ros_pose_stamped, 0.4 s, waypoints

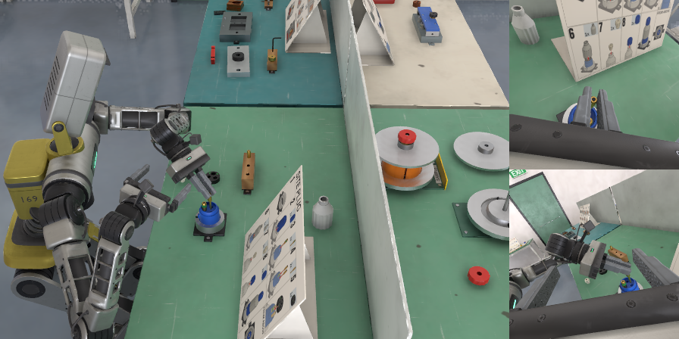R 325 -221 265, 50 86 -11, 84 -51 -18, 110. L 428 -143 139, 53 -60 -60, -75 -66 0, 10. Base. Camera 442 -1343 1214, 7 76 -64, 99 -11 -2
right_pose: {position: {x: 0.3255, y: -0.2208, z: 0.2651}, orientation: {x: -0.677, y: -0.308, z: -0.546, w: 0.385}}
right_gripper: {position: 0.1100}
left_pose: {position: {x: 0.4280, y: -0.1434, z: 0.1389}, orientation: {x: 0.815, y: -0.368, z: 0.408, w: 0.184}}
left_gripper: {position: 0.0100}
base: {forward: 0.0000, left: 0.0000, turn_left: 0.000}

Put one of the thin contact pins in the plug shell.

right_pose: {position: {x: 0.3256, y: -0.2206, z: 0.2651}, orientation: {x: -0.677, y: -0.308, z: -0.546, w: 0.385}}
left_pose: {position: {x: 0.4285, y: -0.1431, z: 0.1173}, orientation: {x: 0.816, y: -0.369, z: 0.405, w: 0.182}}
left_gripper: {position: 0.0000}
base: {forward: -0.0002, left: 0.0000, turn_left: 0.001}
